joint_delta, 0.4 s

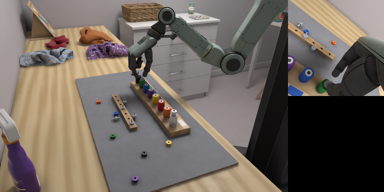R joints 26 15 113 17 -95 -22, 594 -160 99, -1 1 -100, 100 6 -1, 6, tips 19 38 148, 21 74 150, 8 52 89, -13 48 80. Torso joints 617. Camera 867 746 512, -26 -83 -48, -95 30 0

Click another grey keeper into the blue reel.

R439536475466509547499t500500500i500500500m500500500r500500500
